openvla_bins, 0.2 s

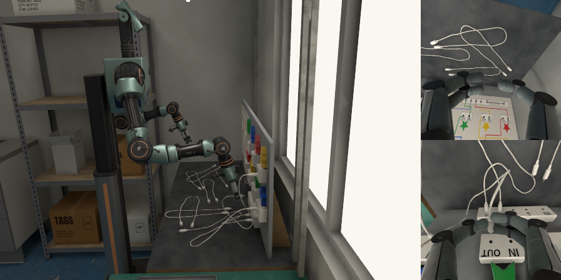R 117 239 1296, 32 91 26, -2 -27 96, 4, tips 0 -12 131, 12 7 130, -12 11 132. L -131 11 1903, 40 87 29, -12 -26 96, 21, tips 0 20 129, 12 -19 131, -12 -19 131. Base. Camera 740, -3 -96 -27

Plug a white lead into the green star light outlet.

138 126 127 130 130 128 0 128 128 128 128 128 128 128 128 128 128 128 128 128 128 128 43 128 128 128 128 128 128 128 128 128 128 128 128
